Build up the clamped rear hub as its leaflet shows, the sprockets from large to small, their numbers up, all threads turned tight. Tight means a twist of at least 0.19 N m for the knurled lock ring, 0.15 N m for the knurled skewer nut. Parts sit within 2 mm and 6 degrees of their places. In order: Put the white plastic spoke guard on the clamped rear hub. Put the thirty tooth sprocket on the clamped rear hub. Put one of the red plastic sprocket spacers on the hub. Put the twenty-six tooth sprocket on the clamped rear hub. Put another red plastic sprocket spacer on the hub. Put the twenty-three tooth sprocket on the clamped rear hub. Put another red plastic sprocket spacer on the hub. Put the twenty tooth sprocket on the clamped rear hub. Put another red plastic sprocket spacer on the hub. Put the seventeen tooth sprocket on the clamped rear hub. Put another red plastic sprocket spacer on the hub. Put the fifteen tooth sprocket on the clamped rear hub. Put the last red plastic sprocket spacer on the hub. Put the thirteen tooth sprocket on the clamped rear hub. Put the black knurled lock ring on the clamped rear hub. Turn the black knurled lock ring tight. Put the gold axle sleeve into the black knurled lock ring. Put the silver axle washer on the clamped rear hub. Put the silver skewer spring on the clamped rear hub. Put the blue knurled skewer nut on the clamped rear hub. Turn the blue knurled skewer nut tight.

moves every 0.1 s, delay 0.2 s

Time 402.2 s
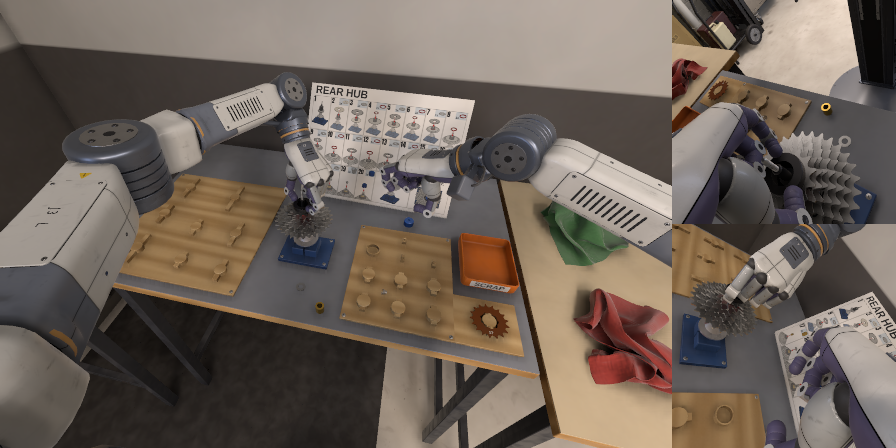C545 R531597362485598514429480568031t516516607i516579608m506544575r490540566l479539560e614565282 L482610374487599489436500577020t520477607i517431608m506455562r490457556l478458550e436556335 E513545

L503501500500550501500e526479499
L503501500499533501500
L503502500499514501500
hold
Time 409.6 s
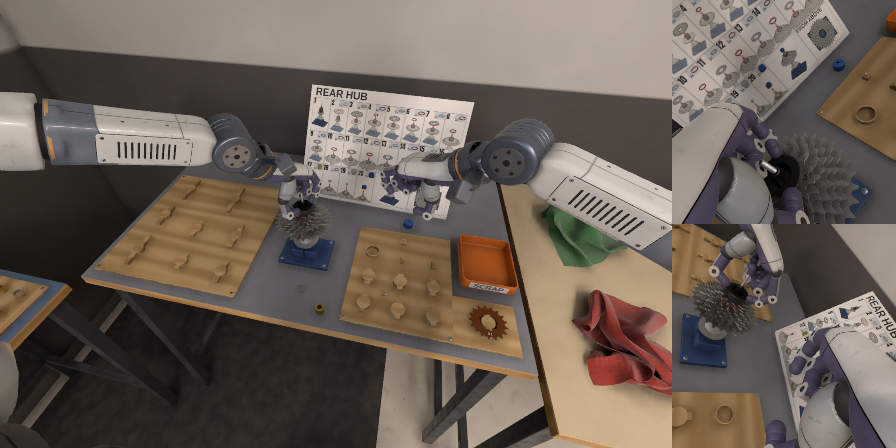C545 R531598362485598514429480568031t516516607i516579608m506544575r490540566l479539560e613566282 L483612374513599488435499424020t519478607i517431608m506456565r490460558l479460552e396536318 E513545

Re500500500 L501501504500539499500e510544510
L501501503500544499500t496487495r500499499e522540515
L501501503499550499500
L502501503499557499500
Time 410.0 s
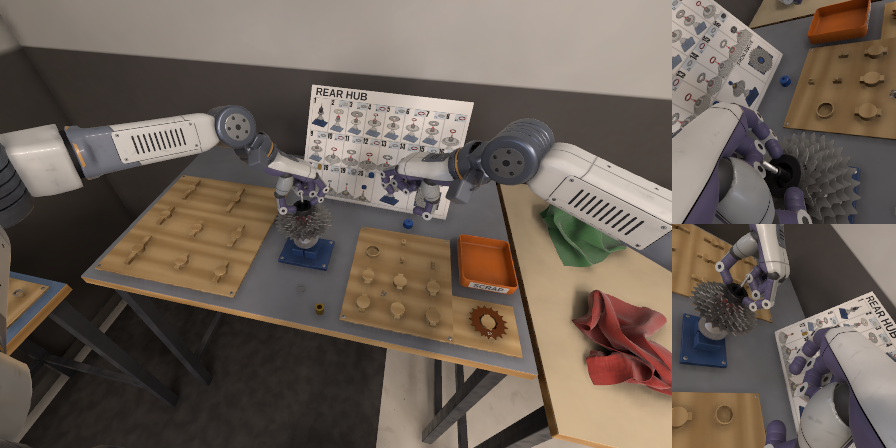C545 R531598362485598514429479568031t516516607i516579608m506544575r490540566l479539560e613566282 L483612374506599485409499458020t520478607i517432608m506455563r490459557l478459551e397552320 E513545

L503502503499560499500r499499499l500499500
L503502503499561499500e571498527
L503502502499560500500
L504502502500560500500
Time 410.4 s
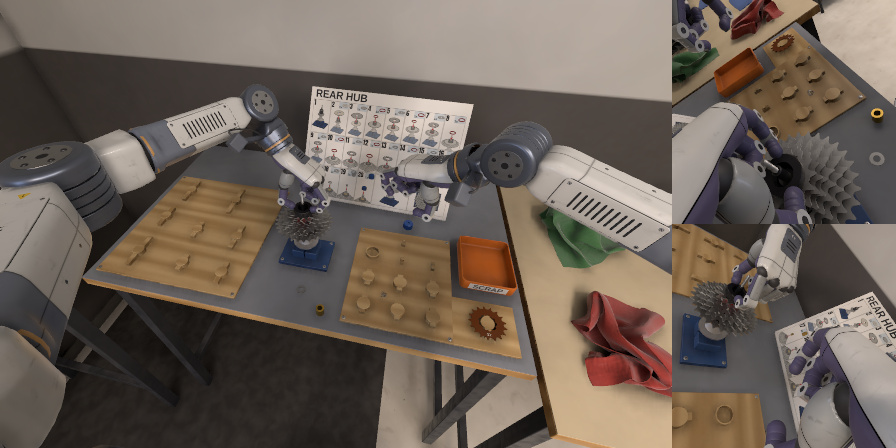C545 R531599362485598514429480568031t516516607i516579608m506544575r490540566l479539560e614566282 L483613374494599484405499531020t520478607i517431608m506455562r490458556l478458551e414561329 E513545

L504502501499561500500e569495508
L503501501499554501500e556488504
L503501501499540501500e536487500
Re500501500 L503501501500525501500t495488495r500499500e521488500
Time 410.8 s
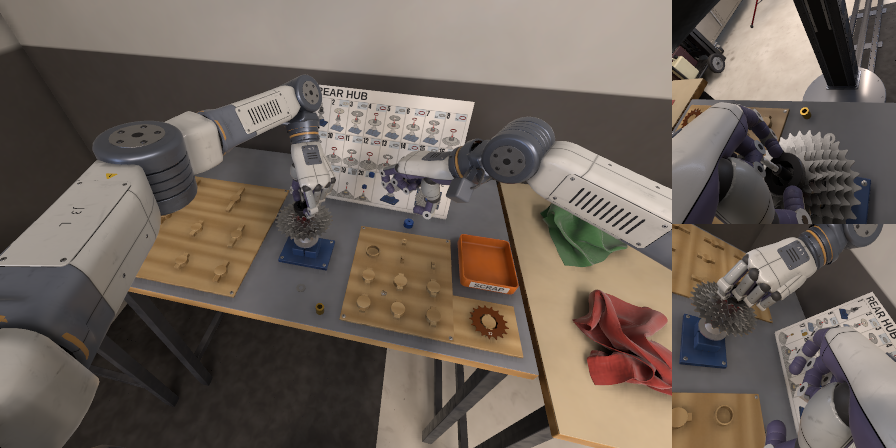C545 R531598362485598514429480568031t516516607i516579608m506544575r490540566l479539560e614566282 L482611374485599493458500591020t520477607i517431608m506455562r489457556l478458551e440558335 E513545

L503501501499519500500
Re500500500 L504501501499518500500e513491499
L504501500500518500500e510491500
Re500498500 L505501500500517500500e508493498
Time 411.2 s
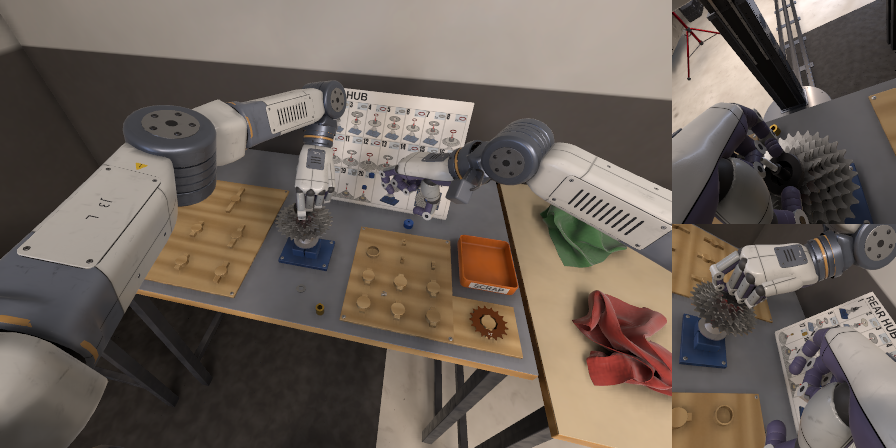C545 R531598362485598514429480568031t516516607i516579608m506544575r490540566l479539560e614566282 L482612374483599500503500600019t518477607i517430608m506455562r490457556l478458551e450553335 E513545

L505501500500515500500e506496500
hold
Li503514494
hold
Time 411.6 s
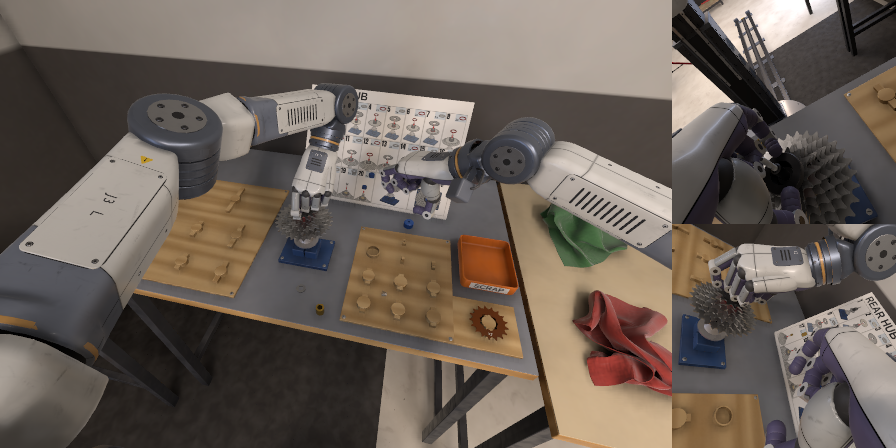C545 R531598362485598514429479568031t516516607i516579608m506544575r490540566l479539560e614565282 L482612374483599504523500597019t518477607i517430608m506455562r490457556l478458551e452550334 E513545

hold
L501500501
hold
hold
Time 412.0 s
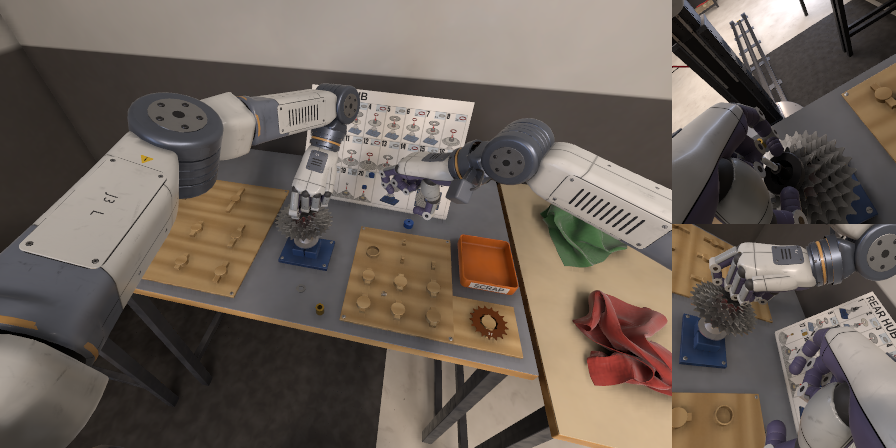C545 R531598362485598514429480568031t516516607i516579608m506544575r490540566l479539560e614565282 L482612374484599504525500597019t517477607i519430608m506455562r490457556l478458551e452550334 E513545

hold
L500500501
hold
hold
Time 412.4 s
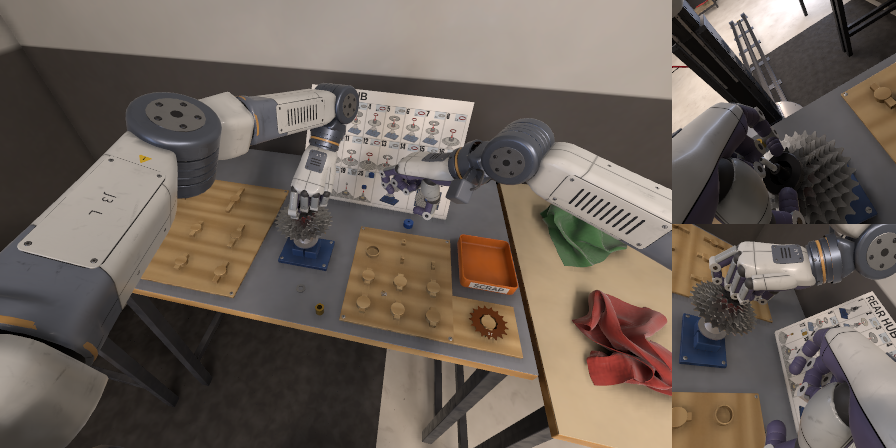C545 R531598362485598514429480568031t516516607i516579608m506544575r490540566l479539560e614565282 L482612374484599505525500597019t515477606i519430608m506455562r490457556l478458551e451550334 E513545

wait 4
Lt501489496
hold
Lt501493498i500509496
L503501500500499500500t500498499i500502499
L505501499500498500500t500502500i500499500
L505501499500497500500t499504500i500496500
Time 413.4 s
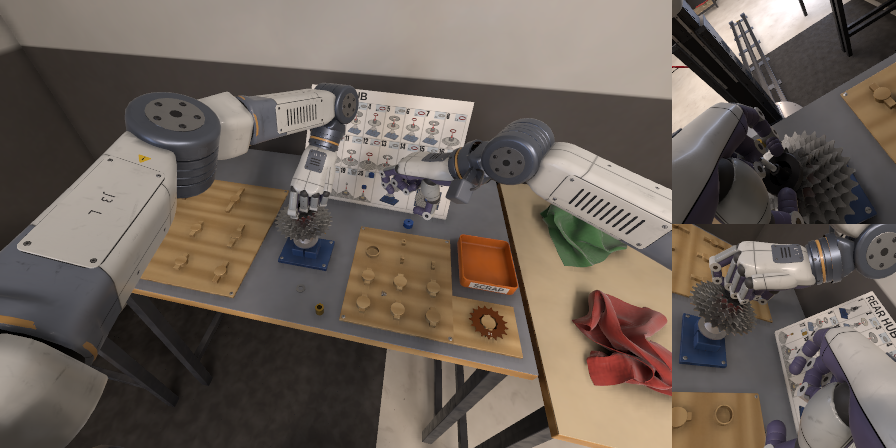C545 R531598362485598514429480568031t516516607i516579608m506544575r490540566l479539560e613565282 L481612374484599505525500597019t514476606i518430608m506455562r490457556l478458551e451550334 E513545

L504501500499496501500t498505500i500495500
L502501500499496501500t499503500
L501500500500492500500t501502500i500498500m500501502r500501501l500501501
L499500500500478500500i499500500m500501506r500500503l500500503
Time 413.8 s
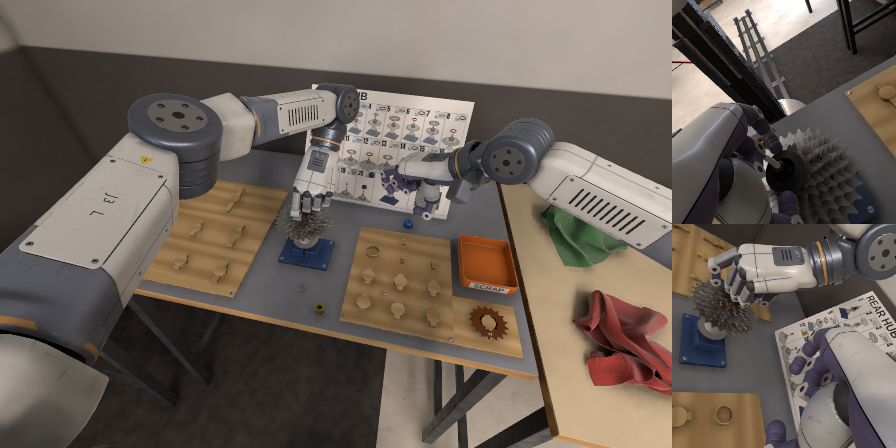C545 R531598362485598514429480568031t516516607i516579608m506544575r490540566l479539560e613565282 L483612374483599504522500598025t514480606i518426608m506455562r490457556l478458551e452550334 E513545

L499500501500462500500t502500500r500501504l500501504
L499501502500451500500i498500499m500500506r500501503l501502505e473504501
L500500502500446500500t501500500m500500506r500503504
Re500500500 L499500501500445500500m500500505r500502504e447496497
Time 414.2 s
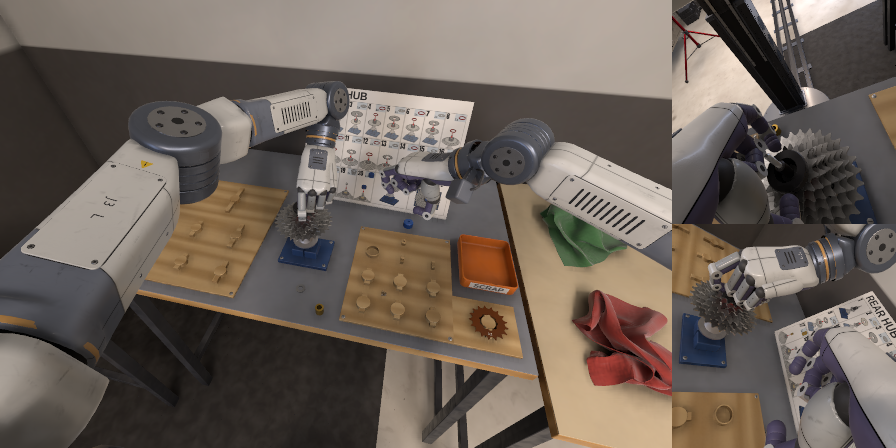C545 R531598362485598514429480568031t516516607i516579608m506544575r490540566l479539560e613565282 L483612374482598499494500600026t515482606i517424608m506456567r490457559l478458554e450553335 E513545

L499500501500445499500l500500502
L498499501500445499500m500500502r500500502
L499498501500445499500r500500502e435491481
L499499500500445500500r500500502l501500501
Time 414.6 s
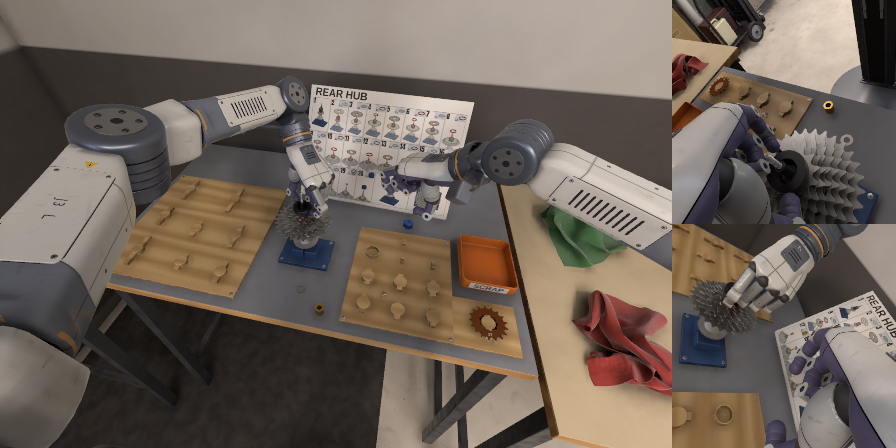C545 R531599362485598514429480568031t516516607i516579608m506544575r490540566l479539560e613566281 L483613374486598488434499575026t516482606i516424607m506456573r490460563l478460557e431552333 E513545

L499499499501445500500e445483475
L499500499501447499500
L499499499501449499500l500501501e466475478
L499500498500456499500
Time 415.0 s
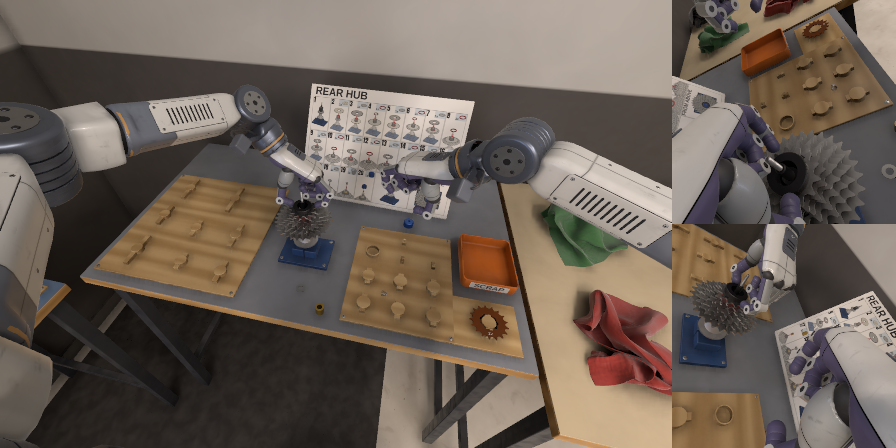C545 R531598362485598514429480568031t516516607i516579608m506544575r490540566l479539560e614565281 L483612374499598482400499500026t516482606i516424607m506456574r490460566l479460559e408548326 E513545

L500500499501464500500e494464489
L501501499500468500500
L501500499500471500500
L500499499500475500500
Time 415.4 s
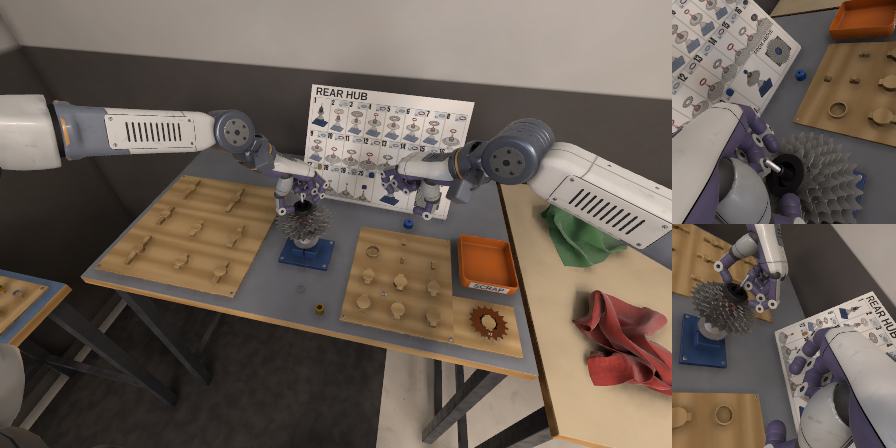C545 R531598362485598514429480568031t516516607i516579608m506544575r490540566l479539560e614565282 L483612374510598486419499441027t516482606i516424607m506456574r490460566l478461560e398537319 E513545

L500499499500478500500t501500500e519469499
L500500499499478500500e508487499
L500501499499478500500e496505500
L499501500500472500500e489522503
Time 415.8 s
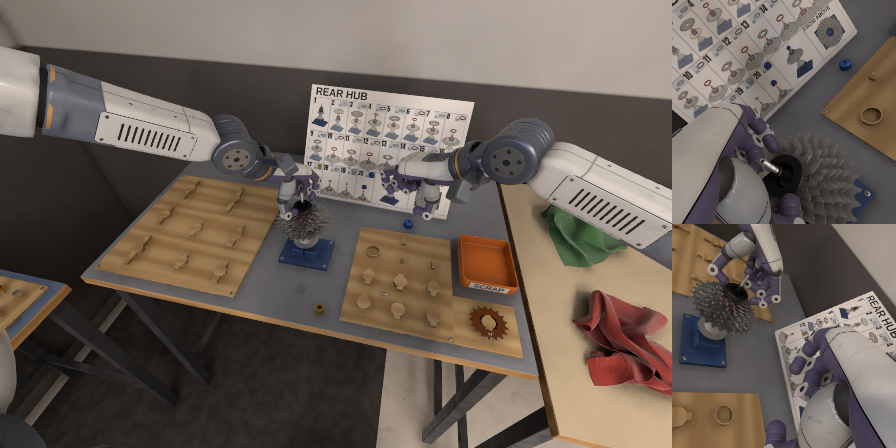C545 R531598362485598514429480568031t516516607i516579608m506544575r490540566l479539560e613565282 L483612374514599490445500417027t516482606i516424607m506456574r490460566l478461560e405521318 E513545

L499501500500460500500e490536508
L499500501501451500500e504535514
L500499500501446501500
L501499499500445501500
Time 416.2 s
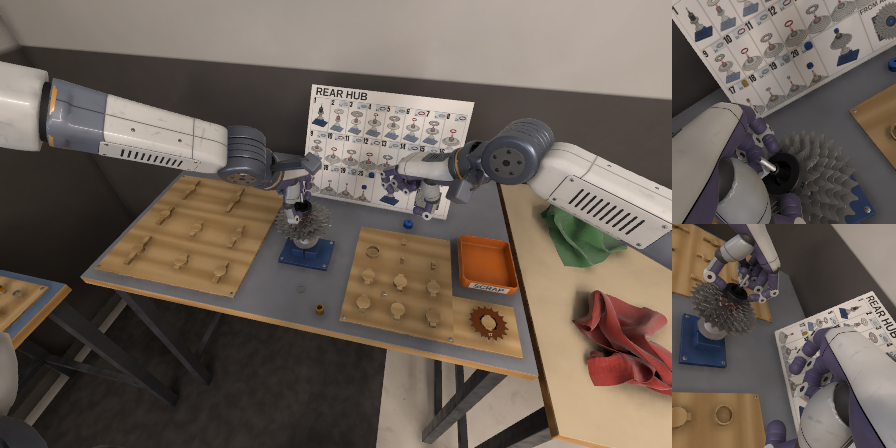C545 R531598362485598514429480568031t516516607i516579608m506544575r490540566l479539560e614565282 L483612374517598496482499402027t516482606i516424607m506456574r490460566l478461560e402528319 E513545

L502500499500445501500e549500522
L501501498500454500500
L501500499500474501500
hold
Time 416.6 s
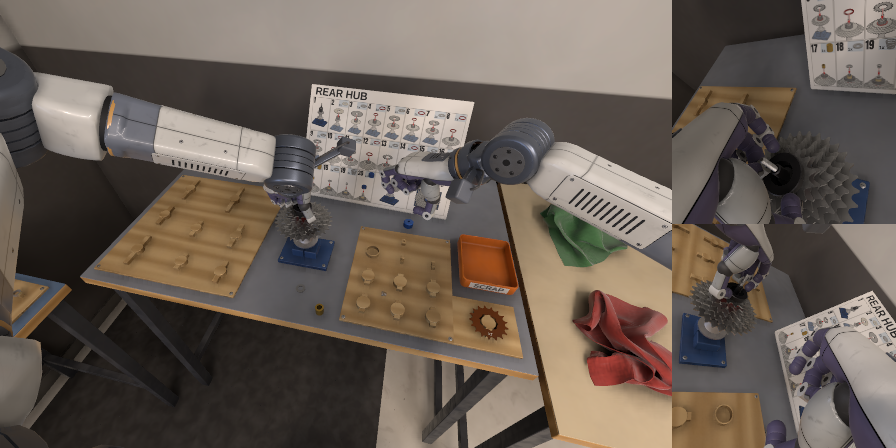C545 R531598362485598514429480568031t516516607i516579608m506544575r490540566l479539560e613565282 L482612374516598508545500411027t516482606i516424607m506456574r490460566l478461560e414533327 E513545

hold
hold
hold
hold
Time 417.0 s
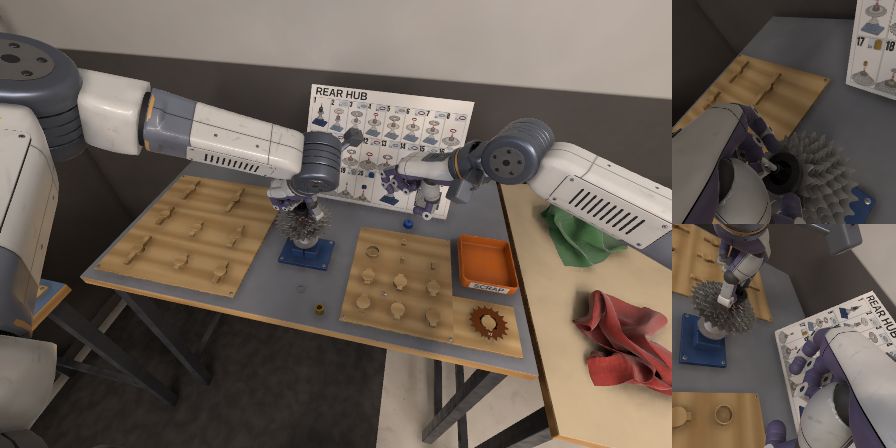C545 R531598362485598514429480568031t516516607i516579608m506544575r490540566l479539560e614565282 L482612374512598513571500430027t516482606i516424607m506456574r490460566l478461560e421533329 E513545

L501501500
hold
hold
hold
L499500500t501495500i501505500
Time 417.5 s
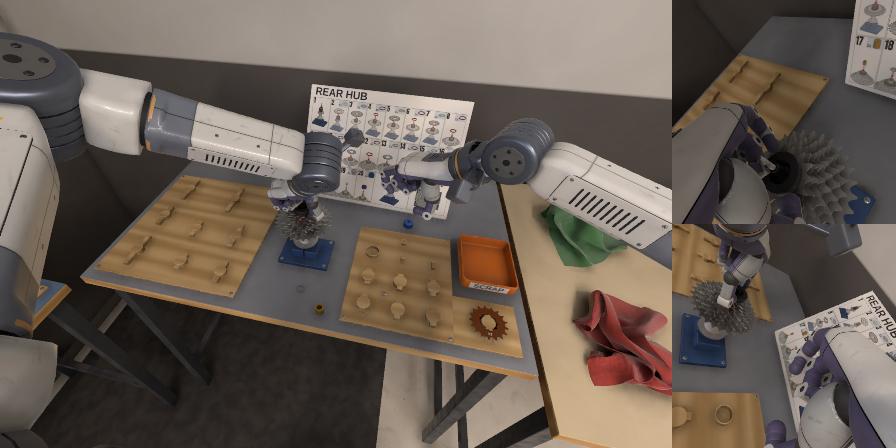C545 R531598362485598514429480568031t516516607i516579608m506544575r490540566l479539560e613565282 L483612374512599512571500430027t516482606i516424607m506456574r490460566l478461560e421533329 E513545

L498500499500501500500
L498500499500502499500i501505500
L499500500500507500500t500502500i499500500
L500500501500525500500t499498499i500504499m500500498r500500499l501500499e477496491
L500501501500545500500t499492498i501509497m500500497r500500497l501500497
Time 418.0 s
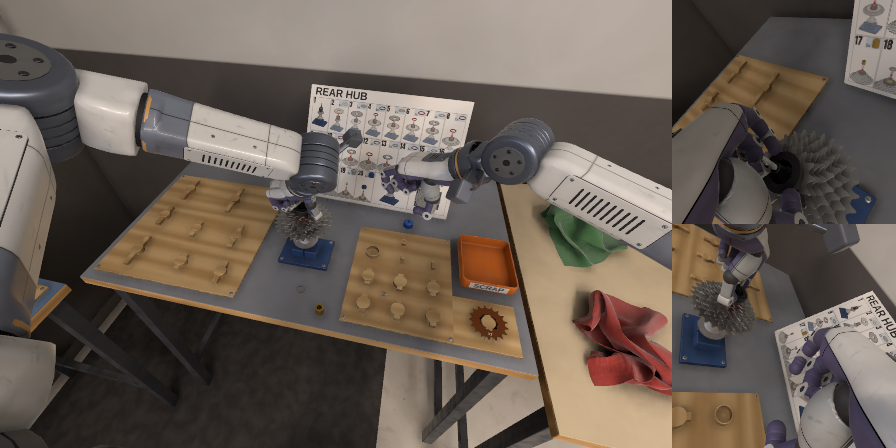C545 R531598362485598514429480568031t516516607i516579608m506544575r490540566l479539560e613565281 L482612374513598512570500428021t517479607i517428608m506456574r490460566l478461560e420533329 E513545

L499500501500557499500t500489497i502512495m500500497e450501477
L498500500500559499500i502510496m500500497r500500497l501500497
L499500501500551499500t501488497i502512496m500500497r500500497l501499497e467501481
L499500501501542500500t500488496m500500497e482494487
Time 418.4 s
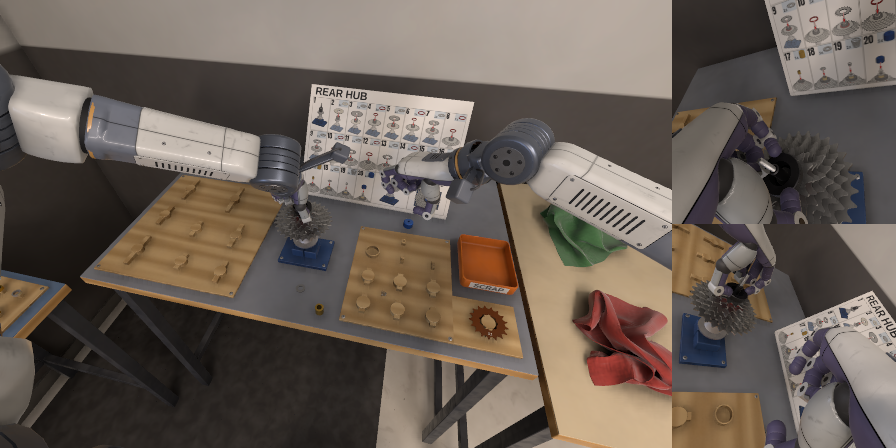C545 R531598362485598514429480568031t516516607i516579608m506544575r490540566l479539560e613565282 L483612374517599502516499401020t517478606i517430607m506456571r490460563l479461557e407533324 E513545

L500500501501537500500m500500497r500500497l500500498
L500501501501534499500m500500497r500499497l500500498
L500501502500530499500e494508498
L500500502500528499500m500500497r500499498l500499498e492521500
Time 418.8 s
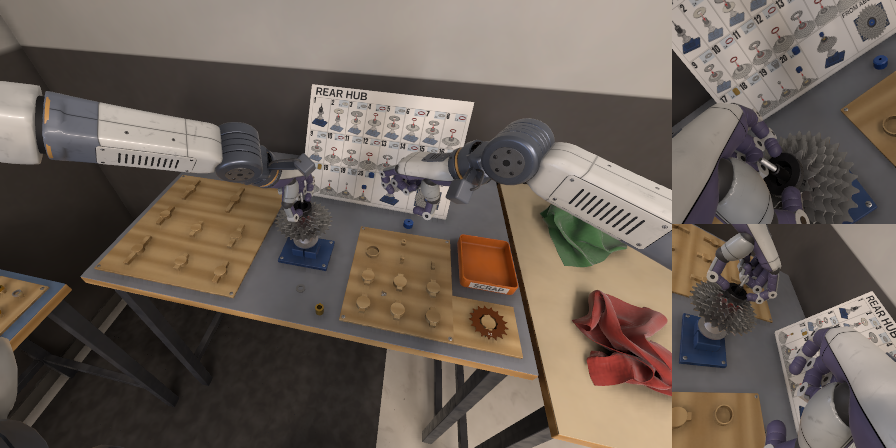C545 R531598362485598514429479568031t516516607i516579608m506544575r490540566l479539560e613565282 L482612374515599493464499407019t518477607i517430607m506456568r490460560l479460555e398532318 E513545

L500500502501528500500e490534501
L500500503501530500500e492540502
L501500503500534500500t498487496i502512495m500499498r500499499l500499499e502544507
Re500501500 L501500503500539499500e510544510
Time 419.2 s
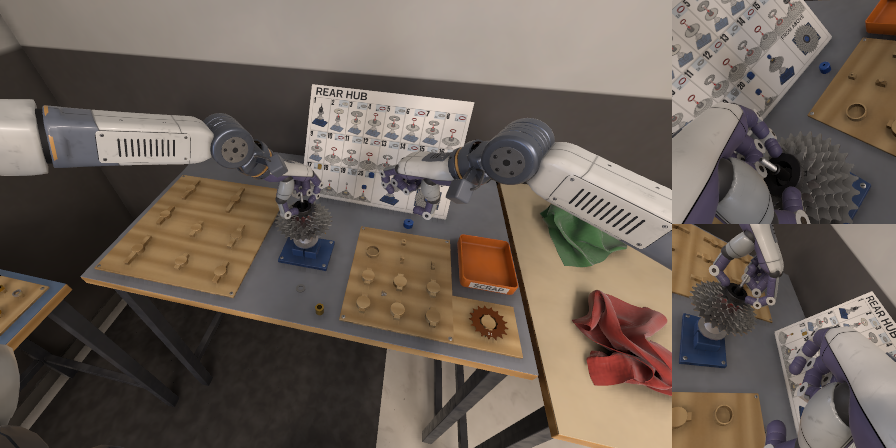C545 R531598362485598514429479568031t516516607i516579608m506544575r490540566l479539560e613565282 L482612374511599487426500432019t519478607i517430608m506456564r490459558l479460552e395539318 E513545

L501500502500545499500e522540515
L501501502500552499500r499499499l500499499
L502501502500557500500
L502501502500560500500
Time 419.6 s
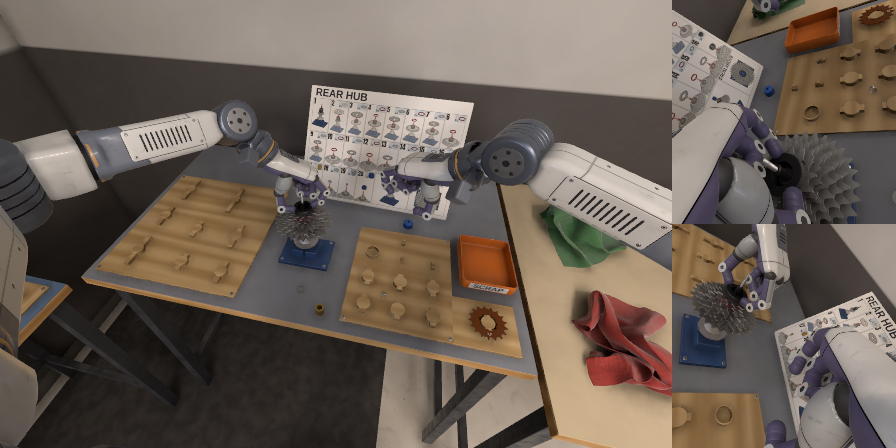C545 R531599362485598514429479568031t516516607i516579608m506544575r490540566l479539560e614566282 L482613374504599483403500474020t519478607i517431608m506455563r490459557l478459551e399556322 E513545

L503501502500561500500e569499525
L503501501500561500500
L503501501500560500500e571492514
L502501501499560501500
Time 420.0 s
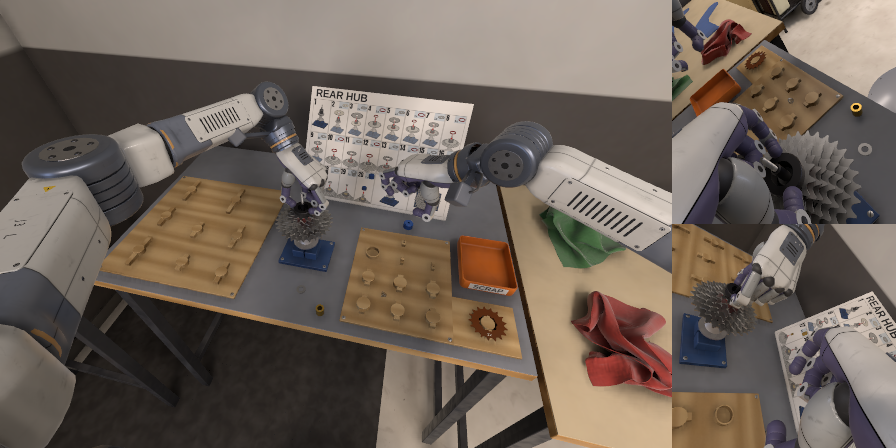C545 R531599362485598514429480568031t516516607i516579608m506544575r490540566l479539560e614566282 L482613374492599486414500551020t519478607i517431608m506455563r490458556l478458551e421560331 E513545

L503501500500560501500e555488503
L503501500500556501500e541481501
L502501500500550501500t496488495r500499500e527478499
L502501500499531501500
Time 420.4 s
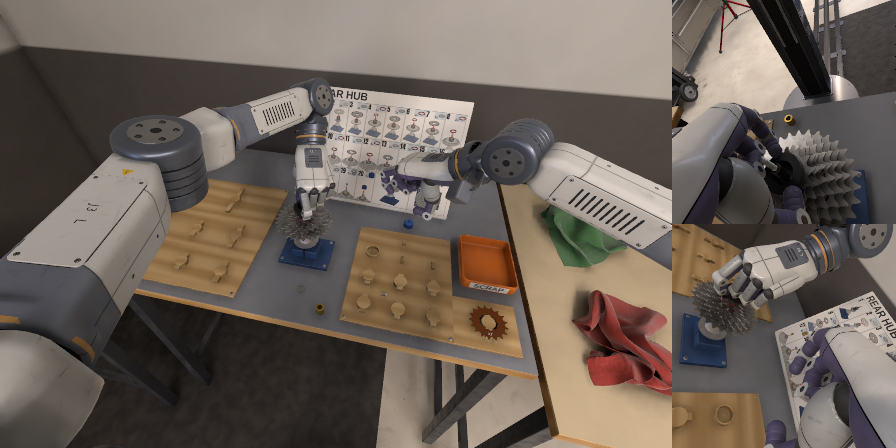C545 R531598362485598514429480568031t516516607i516579608m506544575r490540566l479539560e614565282 L482612374485599497479500598020t520477607i517430608m506455563r490458556l478458551e445556335 E513545

L503501500
L503501500500503501500
hold
hold
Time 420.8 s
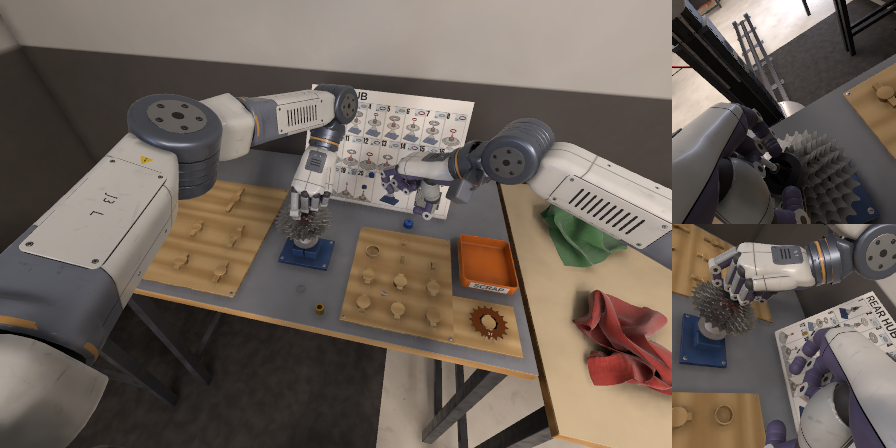C545 R531598362485598514429480568031t516516607i516579608m506544575r490540566l479539560e614565282 L482612374484599503525501597019t519477607i517430608m506455563r490457556l478458551e451550334 E513545

L501500500500500500500
hold
hold
hold
